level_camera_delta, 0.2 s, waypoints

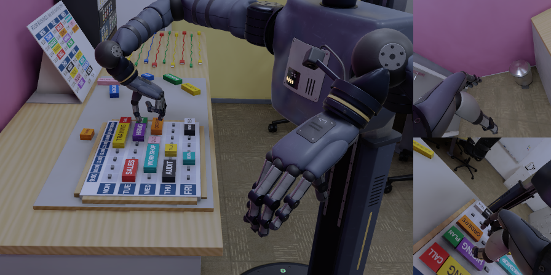R -145 562 1199, 0 100 -1, 97 0 23, 29, tips 15 16 124, 15 76 125, 6 44 74, -10 41 65, -21 39 59. L 122 361 505, 0 100 0, 88 0 48, 96, tips 15 12 123, 21 -106 124, 4 -106 125, -13 -107 122, -28 -104 102. Base. Camera 638, 1 46 89, 100 -3 0

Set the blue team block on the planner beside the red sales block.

R489500567501490500499t500500500m500500500r500499500l500500500 L500500500500500500500 B500500500
